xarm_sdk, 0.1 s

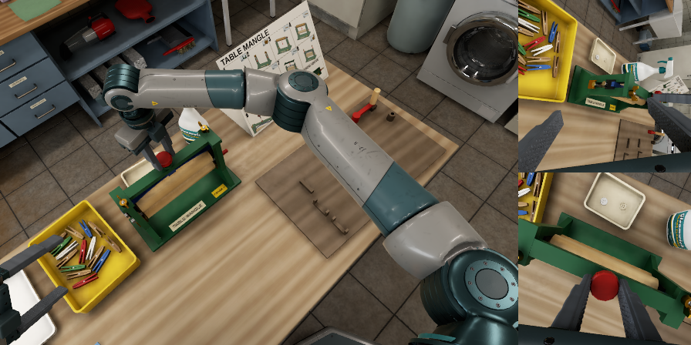R 724 -405 271, 0 0 -100, -22 -98 0, 40. L 797 -77 299, 1 -79 -62, 1 -62 79, 128. Base. Camera 313 -73 994, 20 -45 -87, -94 -34 -4
right.set_servo_cartesian([723.9, -405.1, 270.9, 179.9, -0.1, -12.7])
right.set_gripper_position(266)
left.set_servo_cartesian([797.3, -76.7, 299.1, 128.2, 0.0, 0.9])
left.set_gripper_position(850)
base.move(0.0, 0.0, 0.0)

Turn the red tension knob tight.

right.set_servo_cartesian([724.7, -404.3, 271.5, 179.9, 0.0, -48.2])
right.set_gripper_position(200)
left.set_servo_cartesian([797.4, -76.4, 298.9, 128.2, 0.1, 0.9])
base.move(0.1, -0.1, 0.0)
